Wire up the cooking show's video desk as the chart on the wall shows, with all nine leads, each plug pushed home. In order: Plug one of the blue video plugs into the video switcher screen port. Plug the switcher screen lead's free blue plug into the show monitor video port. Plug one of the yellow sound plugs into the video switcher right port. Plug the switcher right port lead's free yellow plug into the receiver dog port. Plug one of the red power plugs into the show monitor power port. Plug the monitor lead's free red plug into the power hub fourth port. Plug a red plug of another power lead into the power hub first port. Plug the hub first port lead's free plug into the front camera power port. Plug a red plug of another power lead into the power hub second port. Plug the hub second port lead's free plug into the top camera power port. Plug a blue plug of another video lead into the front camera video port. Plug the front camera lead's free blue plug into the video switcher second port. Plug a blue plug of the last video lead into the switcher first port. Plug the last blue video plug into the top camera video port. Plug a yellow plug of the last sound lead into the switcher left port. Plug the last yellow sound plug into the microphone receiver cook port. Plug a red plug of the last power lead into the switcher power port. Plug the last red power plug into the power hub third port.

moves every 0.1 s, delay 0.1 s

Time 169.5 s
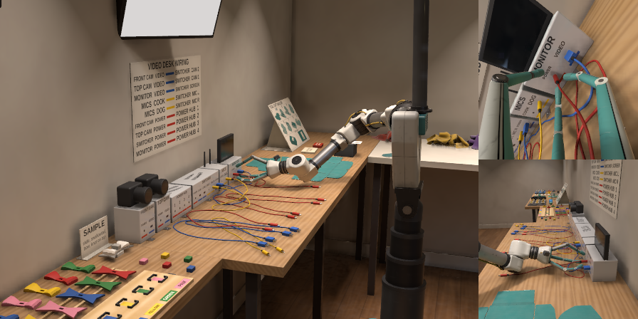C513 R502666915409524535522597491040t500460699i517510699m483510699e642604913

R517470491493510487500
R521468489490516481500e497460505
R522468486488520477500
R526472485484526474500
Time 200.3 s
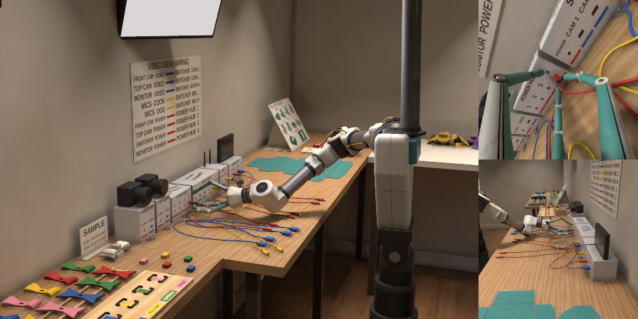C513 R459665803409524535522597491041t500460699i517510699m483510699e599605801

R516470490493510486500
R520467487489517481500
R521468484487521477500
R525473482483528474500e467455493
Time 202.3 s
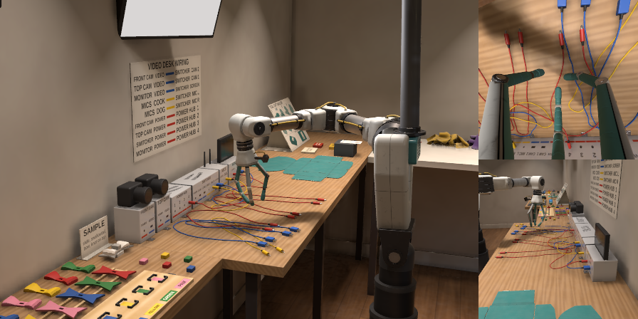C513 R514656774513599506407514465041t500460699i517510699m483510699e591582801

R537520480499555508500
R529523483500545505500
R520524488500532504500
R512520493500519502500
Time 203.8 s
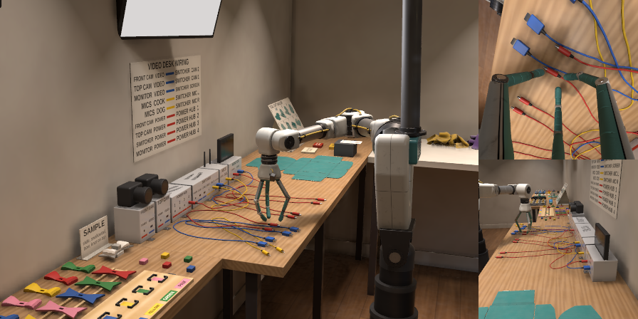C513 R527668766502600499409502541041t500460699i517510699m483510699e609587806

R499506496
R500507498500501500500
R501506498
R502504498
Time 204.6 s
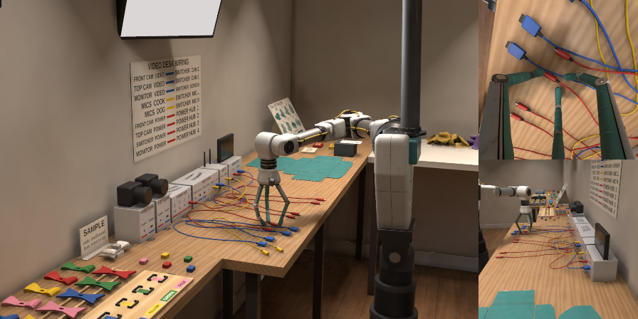C513 R527672765502600499410503543041t500459699i517510699m483510699e607589806

R501500499
hold
hold
Rt500502501
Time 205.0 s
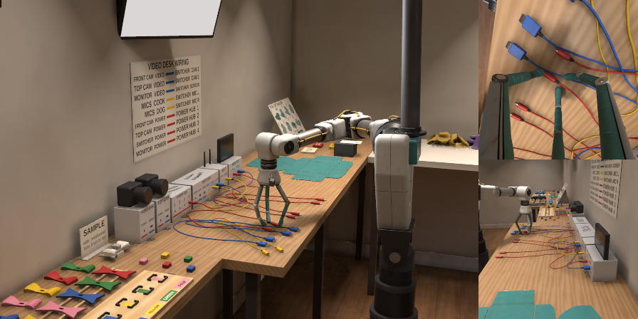C513 R527672765502600499410503543041t500460699i517510699m483510699e607589806

hold
Ri498499500m502499500
Rt500501499i496497501m504498501
Rm504498501
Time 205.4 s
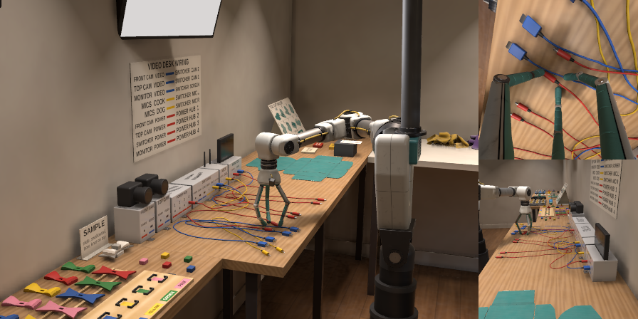C513 R528672765503600499410503543039t500460700i516510699m484509699e607589806

Rt500501498i496497501m505497501
Ri495497500m506496500
Ri494497500m507496499
Rt500500501i493496499
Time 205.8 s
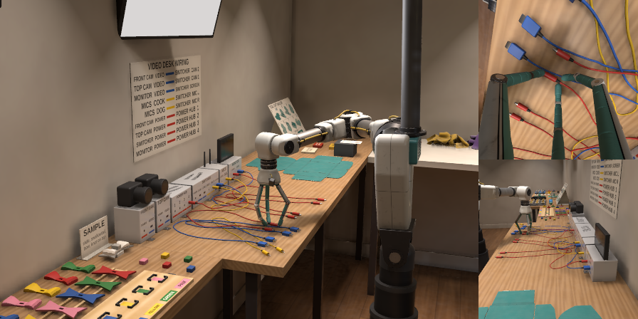C513 R527672765502600499410503543030t500460698i512507700m490505700e607589806

Rt500500502
Rt500502502i495497499m502499500
Rt500502502i493496498m504498499
Ri492495498m506497498
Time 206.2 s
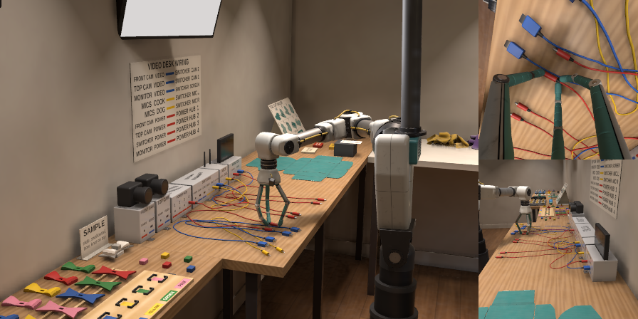C513 R527672765502600499410503543026t500460700i508505700m492504700e607589806

Rt500501500i492495497m508497497
Rt500501499i491495497m510497497
Rt500498498i491495496m511497496
Rt500497498i490495496m511498496
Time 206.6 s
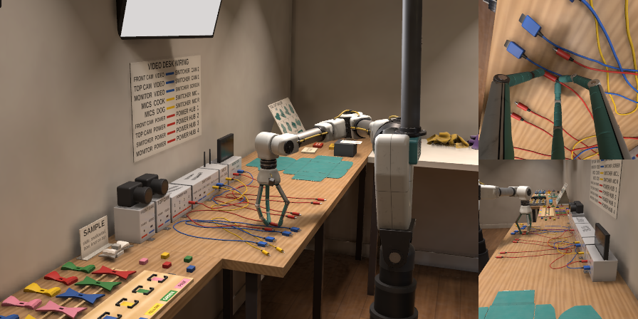C513 R527672765502600499410503543025t500460700i508504700m493503700e607589806

Rt500501499i505503499m496503499
Rt500503501i503504499m497503499
Rt500504502i503505499m497504499
Rt500503502i506505501m494504500
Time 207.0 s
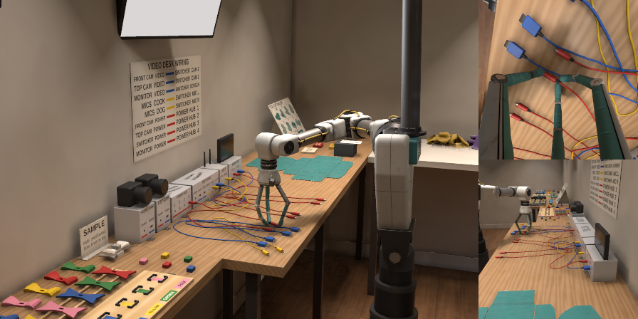C513 R528672765502600499410503543029t500460699i510506699m491505699e607589806

Ri505502501m492504501
Rt500499500m494502502
Rt500497498i502500501
Rt500497498
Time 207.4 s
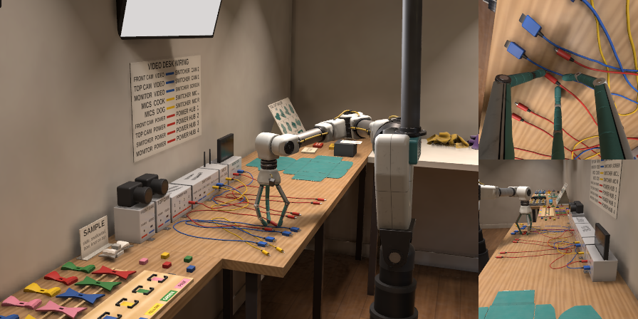C513 R527672765502600499410503543037t500461700i514508699m483509700e607589806

Rt500497498
Rt500499500
Rt500501501m500501500
Ri503501500m500501499
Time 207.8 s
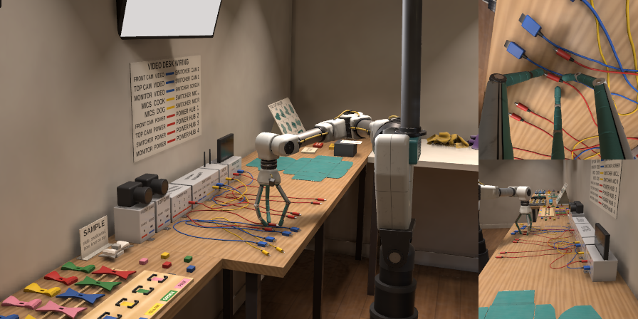C513 R527672765502600499410502543039t500458699i514508699m483509700e607589806

Ri503502500
hold
hold
Rt500501500
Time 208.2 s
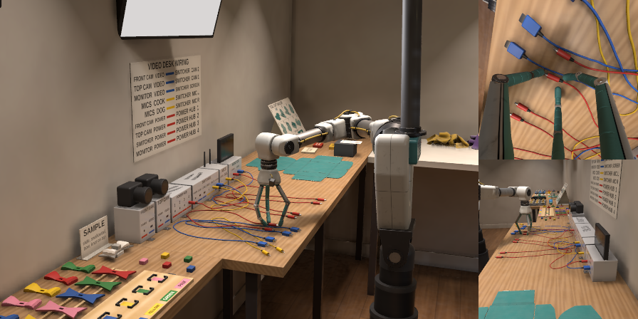C513 R527672765502600499410503543039t500459700i516509699m483509699e607589806

hold
R500500498
hold
hold
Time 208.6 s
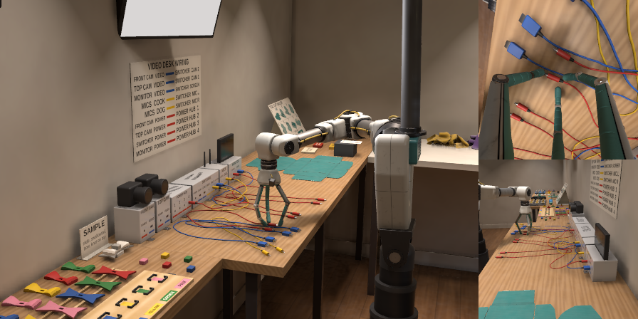C513 R527672765502600499410503543039t500460700i515509699m483509699e607589806

hold
hold
R501496499
R501492499t500500499
R501487499t500499500
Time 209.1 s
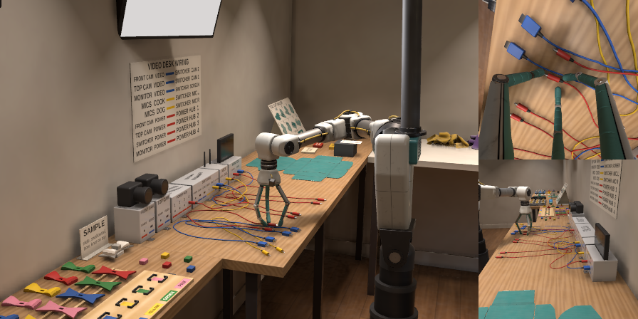C513 R527672764502600499410503543039t500460700i515509699m483509699e607589806

R501485499t500499500
R500488499
Rt500501500
hold
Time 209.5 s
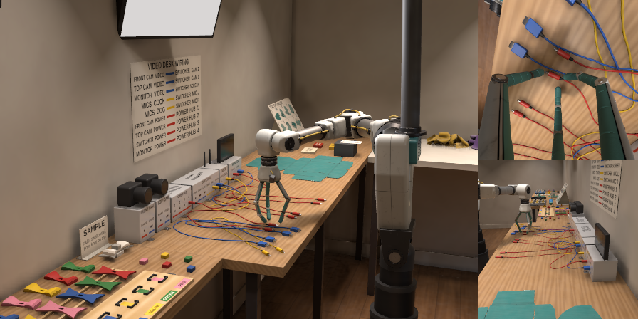C513 R528668765502600499410502543041t500459699i517510699m483509699e608588806

hold
hold
R499500498500496500500
R496502498500493500500
R495503498500491501500
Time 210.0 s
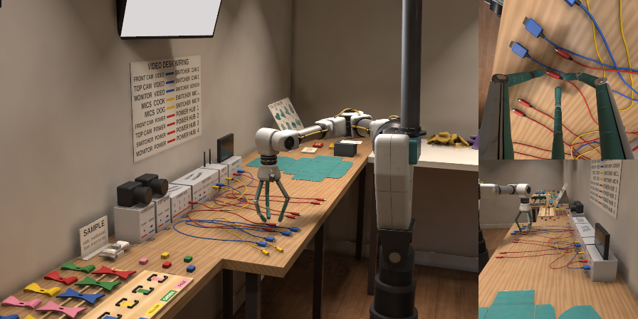C513 R527668765502600499409502542040t500460699i517510699m483509699e607588806

R495504499501491501500
R497505499
R499505499
R500505498500499500500
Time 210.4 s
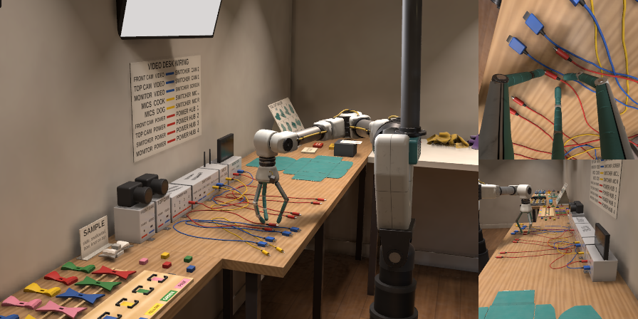C513 R526670765502600500406502533040t500460699i517510699m483509699e606589806

R501504498
R502503498e503497501
R503502498e504499501
Re504499501
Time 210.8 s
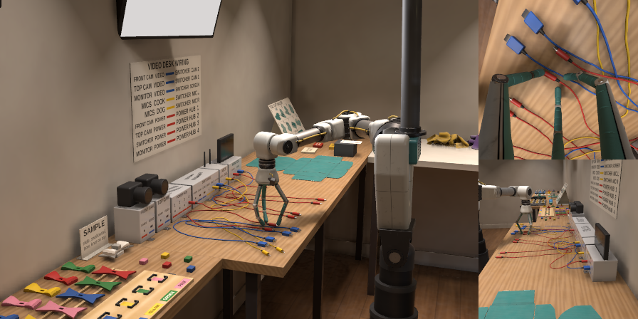C513 R526672764502600499405502532040t500460699i517510699m483509699e606589805

hold
Rt500500501
hold
Rt500500501
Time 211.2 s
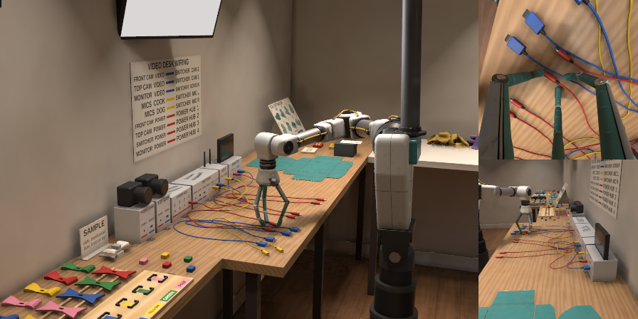C513 R526672764502600499405502532040t500460700i517510699m483509699e606589806

hold
Rt500501499
Rt500501498
Ri497498500m504498500
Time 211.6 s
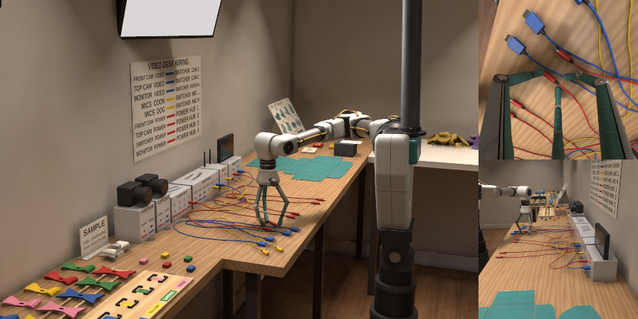C513 R526672764502600499405502532040t500459700i517510699m483509699e606589806

Ri496498501m504498501
Ri496498501m504498501
Rt500500502i495497501m505497501
Rt500501502i494496500m506497500
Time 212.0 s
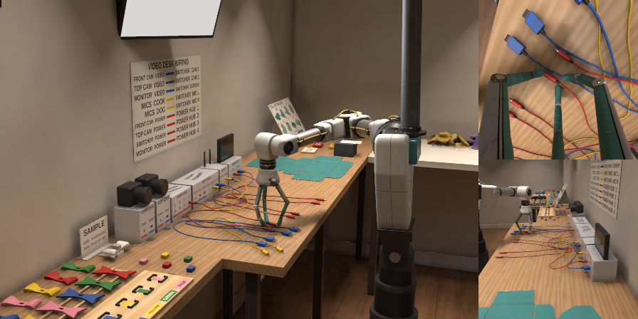C513 R526672764502600499405502532035t500460698i514508700m486507700e606589806

Rt500502502i493496499m507497499
Ri495497499
R500500499t500502499
Rt500500498
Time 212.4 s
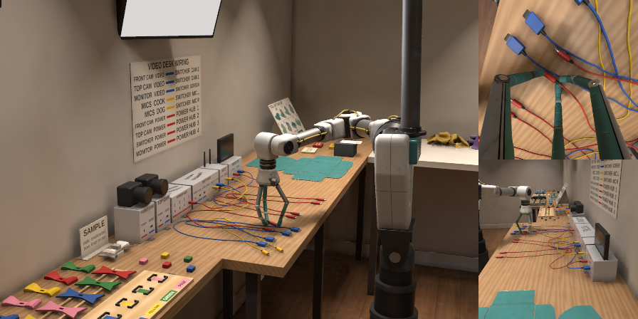C513 R526672764502600499405502532024t500461701i507504700m494504700e606589806

Rt500497498
Rt500496498
Rt500498500
Rt500501501
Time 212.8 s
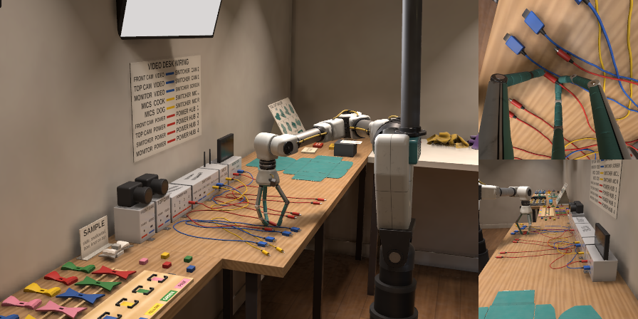C513 R526672764502600499405502532024t500459698i506504700m494504700e606589805

hold
hold
R498499500497500489500t500502501
R496499501493500478500t500503501
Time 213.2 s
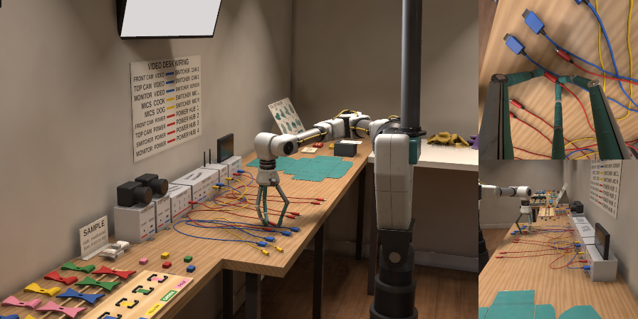C513 R526672764502600499405502532024t500459699i506504700m494504700e606589806

R493499501489500467500
R493499500487500462500t500500499
R496500498486499460500e427506466
R498500497487499463500t500498500e430503462
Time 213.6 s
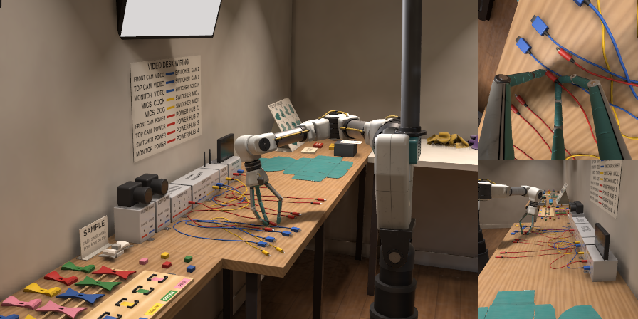C513 R526672765531595490411533531022t500462700i506504700m494504700e590589800

R499500498491500474500t500499500
R499498499
hold
R501498499500500499500
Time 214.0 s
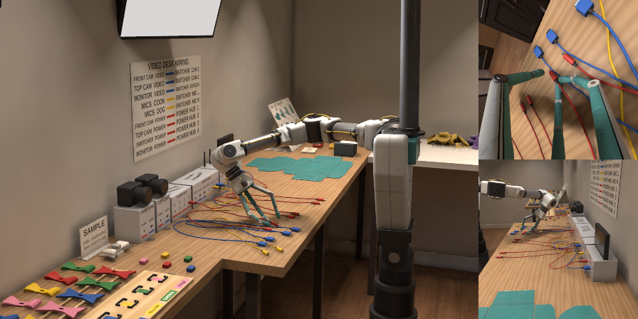C513 R527672764560577480427564525023t500460699i506504700m494504700e572590791

hold
R500499499
hold
hold
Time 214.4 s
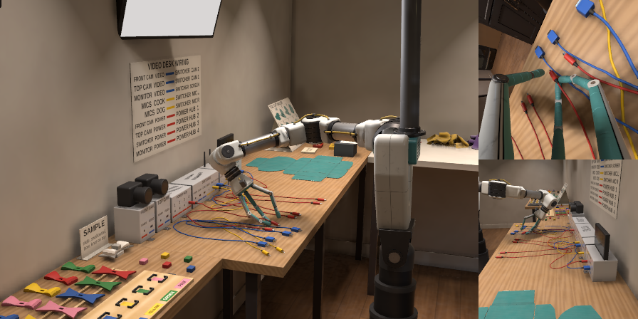C513 R527671764561576480428564525023t500460699i506504700m494504700e571590790

Rt500505502
hold
Rt500506501
Rt500508500
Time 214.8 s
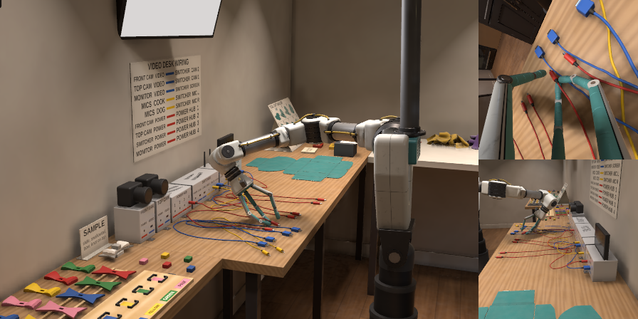C513 R527671764561577480428564525020t500465701i506504700m494504700e571590790

Rt500508500
Rt500508500
Rt500508500
Rt500509499
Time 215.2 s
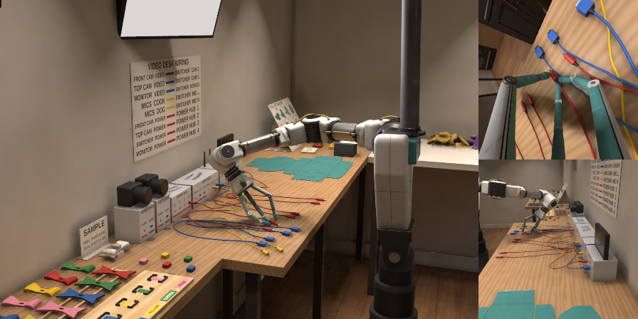C513 R527671764561577480427564525013t500475701i506504700m494504700e571590790

Rt500509499
Rt500509499
Rt500509498m501499499
Rt500510497i499498499m501497499
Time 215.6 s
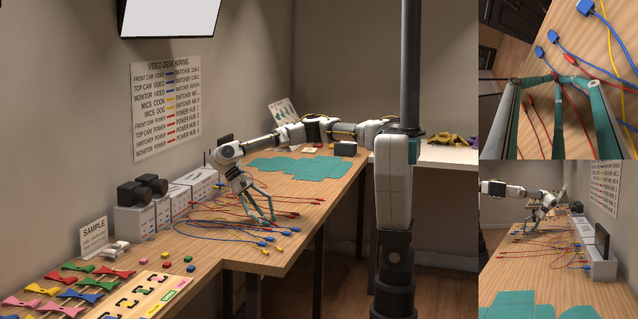C513 R527671764561577480427564525008t500485701i506505700m494505700e571590790

Ri498495498m501495499
Ri496493497m502494499
Ri495491497m502492498
Ri495490496m504492497
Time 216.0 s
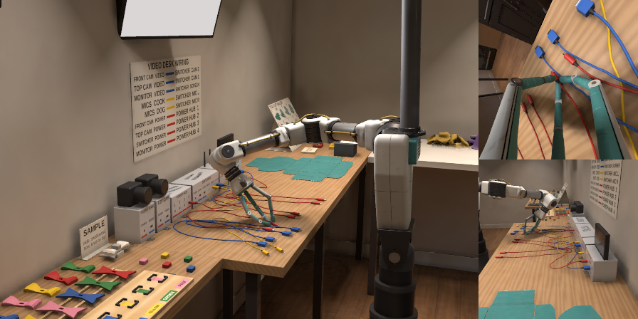C513 R527671764561577480428564525007t500487700i507505700m493504700e571590790

R500492498500499501500e497491499
R500482498500496502500e496480499
R494468497501484505500e491460494
R486457495501466509500e483439484
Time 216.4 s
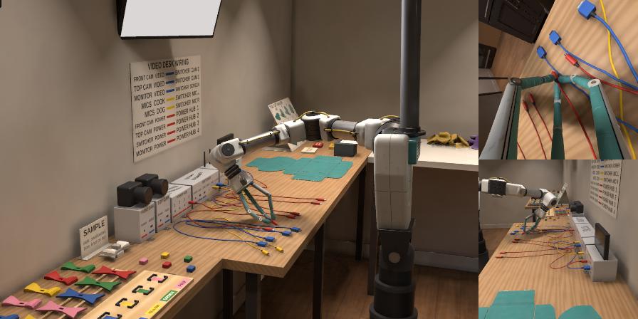C513 R527669764561577481426564523006t500485700i506503699m493502699e571587790

R478455494501451511500e479436478
R473462494500442511500e480451478
R470474495499439508500e484472481
R466482496499437505500e487483484
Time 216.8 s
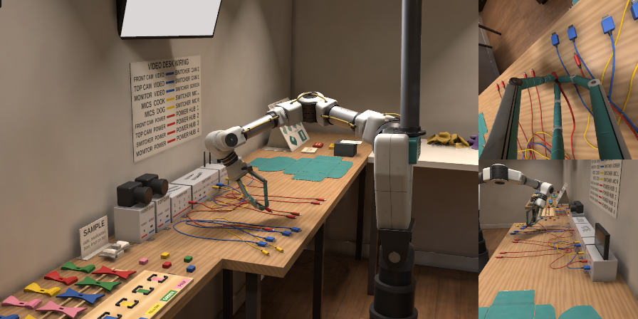C513 R520656764553584512418554481006t500485700i506503699m493502699e566569784

R462487496500436502500e487489485
R460491496501436500500e487493486
R459494496503436498500e490495489
R458498498506436497500e496497495
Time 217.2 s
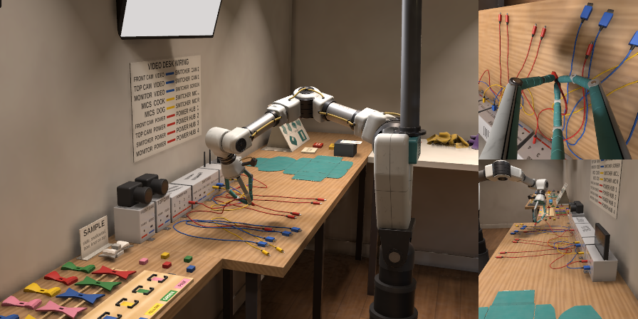C513 R506653766530586542449552431006t500485700i506503699m493502699e561564779

R457499499509436498500
R458502500511437499500
R457504501514438502500
R457507503516438504500e520512522
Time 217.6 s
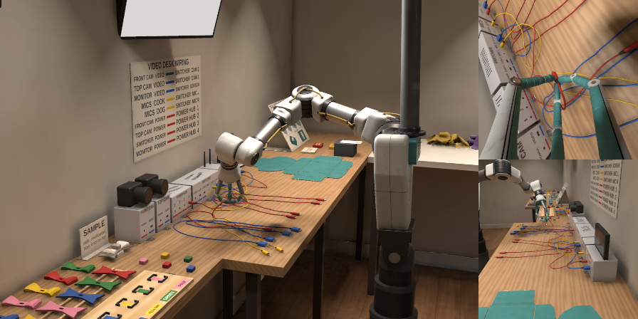C513 R489653767495580560506560420006t500485700i506503699m493502699e560563778

R457511506517439508500e530528533
R457515508518441513500e539538539
R458521510518446517500e548554543
R459526511517451521500e553569540
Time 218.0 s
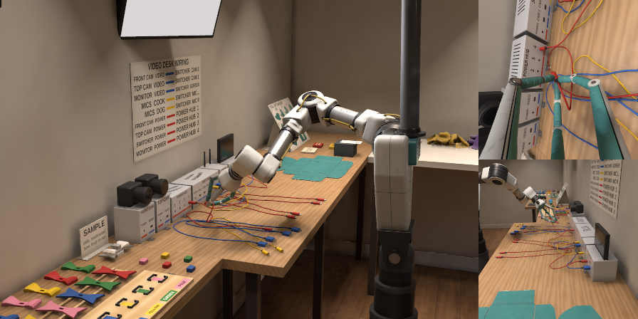C513 R471656769448566554544575451006t500485700i506503699m493502699e568569786

R467531511514461520500e547572530
R476531511511473516500
R485524508507485511500
hold
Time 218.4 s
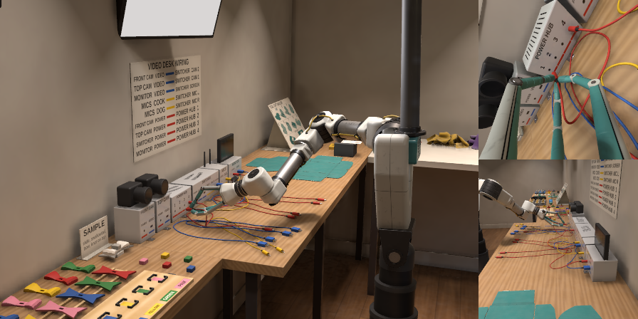C513 R458664771418546535542589482006t500485700i506502699m493501699e581589796

R497506501
R499501500500499502500
hold
hold
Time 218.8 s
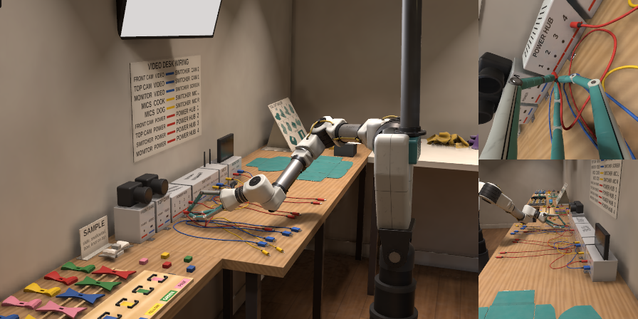C513 R457666772415542533539591485006t500485700i506502699m493501699e582594796

hold
R497499501501497504500
R493500503503494508500
R491501505504493510500
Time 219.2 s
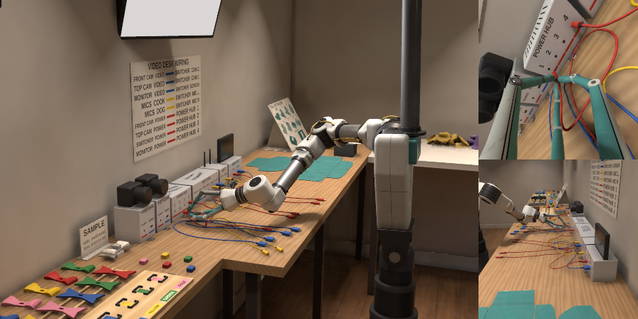C513 R456666772414540531538592486006t500485700i506502699m493501699e583595796

R492501505504493510500
R494500503503495508500
R497500502
R499499501501498503500
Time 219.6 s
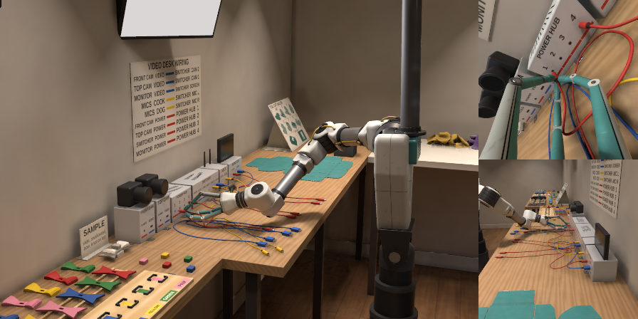C513 R453666774408530527529595492006t500485700i506502699m493501699e585599797

hold
hold
R500499499
hold
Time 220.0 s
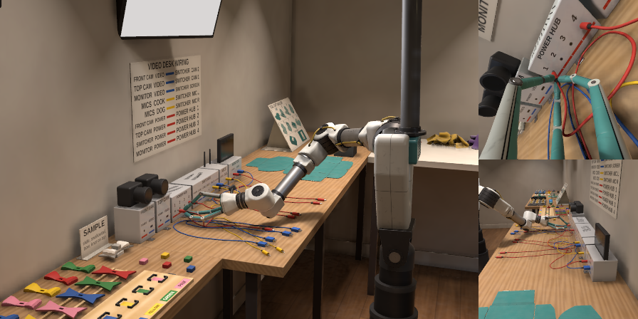C513 R452666774408528526527596492006t500485700i506502699m493501699e585600797

hold
R499499499501498500500
R498500501501495500500
R497501501
R496501500
R496501498
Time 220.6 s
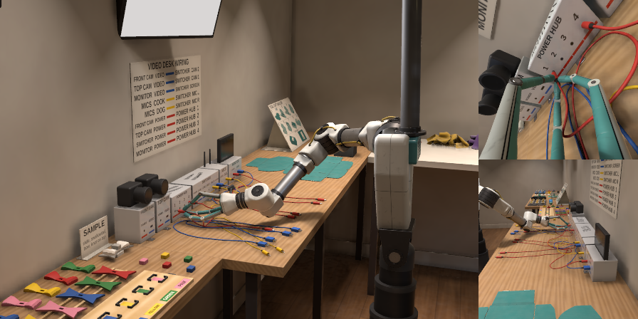C513 R452666774407528523528596494006t500485700i506502699m493501699e586600797

R496500498
R497499499
R498498500
R498497500i499501501m502503500
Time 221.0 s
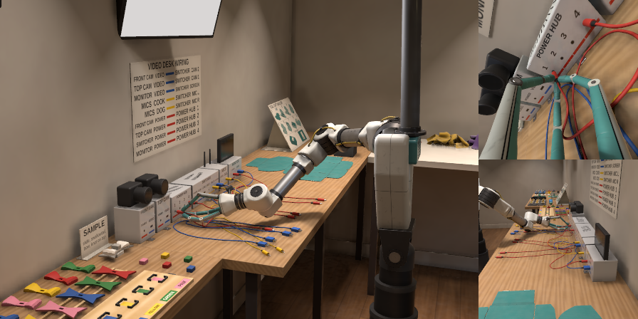C513 R450667774407529522528596494006t500485700i506502699m493501699e585601797

Ri498502502m503505501
R499497500i497501502m504505501
Ri496496500m505500500
Ri495490497m506495498
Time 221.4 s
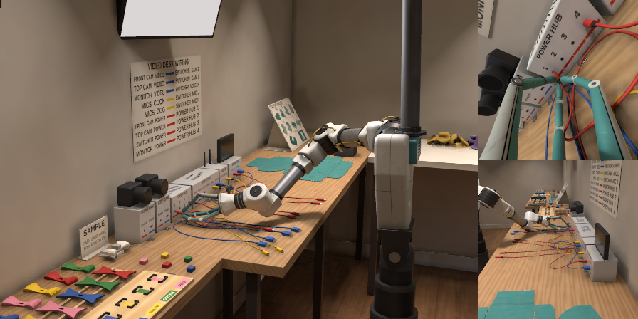C513 R450667774407529522528596494007t500491699i507508701m493508701e585601797

Ri496488497m505490497
hold
Ri499496498m501497498
Rm500497498
